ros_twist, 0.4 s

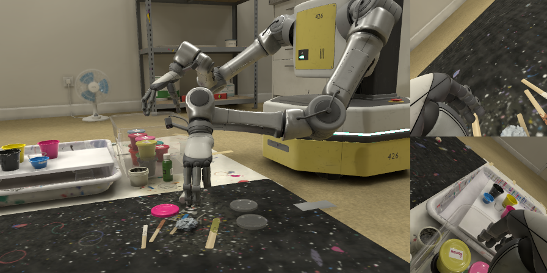R 652 -170 237, 0 0 -100, 100 0 0, 104, tips 9 -10 133, 25 112 135, 7 113 135, -11 113 131. L 707 313 89, 0 0 -100, -39 -92 0, 58, tips 13 -14 134, 26 -88 135, 7 -88 135, -10 -44 72. Camera 958 1053 390, -35 -92 -20, -93 36 -3

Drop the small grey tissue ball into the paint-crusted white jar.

right_twist: {linear: {x: -0.001, y: 0.000, z: -0.005}, angular: {x: 0.00, y: 0.00, z: 0.00}}
right_gripper: {position: 0.104}
right_thumb: {thumb_x: 0.000, thumb_y: 0.000, thumb_z: 0.000}
right_index: {index_x: 0.000, index_y: 0.000, index_z: 0.000}
right_middle: {middle_x: 0.000, middle_y: 0.000, middle_z: 0.000}
right_ring: {ring_x: 0.000, ring_y: 0.000, ring_z: 0.000}
left_twist: {linear: {x: 0.001, y: 0.000, z: -0.006}, angular: {x: 0.00, y: 0.00, z: 0.00}}
left_gripper: {position: 0.058}
left_thumb: {thumb_x: 0.000, thumb_y: 0.000, thumb_z: 0.000}
left_index: {index_x: 0.000, index_y: 0.000, index_z: 0.000}
left_middle: {middle_x: 0.000, middle_y: 0.000, middle_z: 0.000}
left_ring: {ring_x: 0.000, ring_y: 0.000, ring_z: 0.000}
